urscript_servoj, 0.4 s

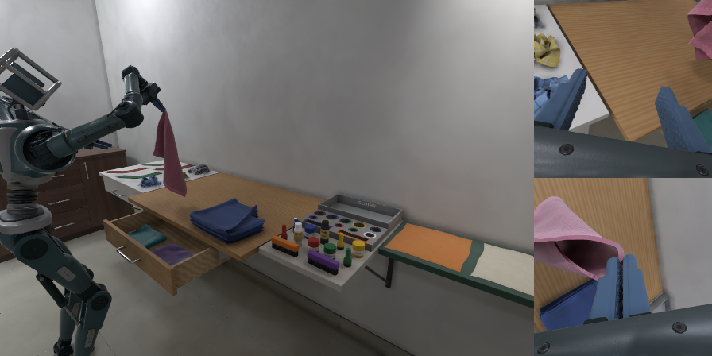R joints 113 29 -70 84 -106 100 -39, 562 -140 1340, 64 1 -77, 77 1 64, 3. L joints 13 120 -36 134 73 15 -158, 419 289 1120, 76 -54 -36, -58 -81 0, 66. Torso joints 443. Base. Camera -163 -1512 1403, 71 64 -29, 67 -74 -1
servoj([1.9736, 0.5021, -1.2133, 1.4702, -1.8477, 1.7403, -0.6822]) # right
rq_move(248) # right
servoj([0.2301, 2.0955, -0.6370, 2.3471, 1.2822, 0.2614, -2.7580]) # left
rq_move(102) # left
set_torso([0.443])
set_base([0.000, 0.000, 0.0000])

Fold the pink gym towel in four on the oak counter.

rq_move(245) # right
